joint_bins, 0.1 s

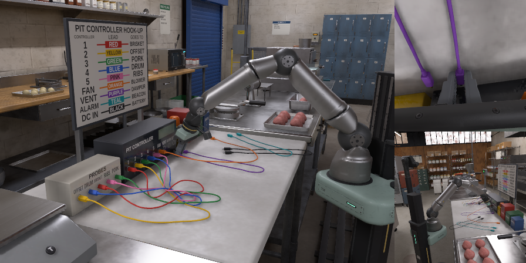R joints 36 39 11 86 -30 36 46, 609 -356 16, 25 -34 -91, 80 60 0, 12. Torso joints 431. Camera 1083 930 478, -38 -89 -26, -92 39 1

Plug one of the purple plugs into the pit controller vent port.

128 126 128 129 129 129 128 0 128
